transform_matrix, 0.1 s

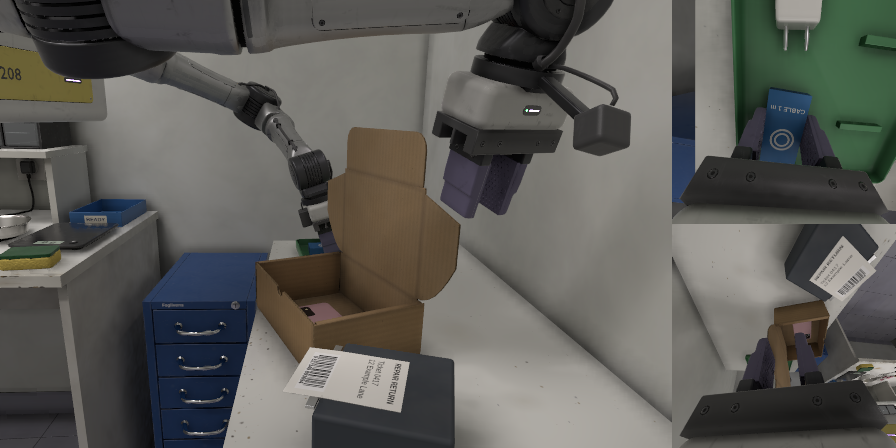R 699 -236 1015, -15 23 -96, -83 -55 0, 28. L 496 289 803, 28 8 -96, 27 -96 0, 43. Base. Camera 621 -644 1084, -12 96 -24, 99 13 3
right matrix: 0.535 -0.832 -0.149 0.699 -0.799 -0.555 0.232 -0.236 -0.275 -0.005 -0.961 1.015; gripper: 0.028
left matrix: 0.923 0.266 0.277 0.496 0.254 -0.964 0.079 0.289 0.288 -0.002 -0.958 0.803; gripper: 0.043
base: 0.000 0.000 0.000

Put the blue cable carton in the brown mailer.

left matrix: 0.923 0.265 0.278 0.496 0.253 -0.964 0.078 0.289 0.289 -0.001 -0.957 0.813; gripper: 0.041
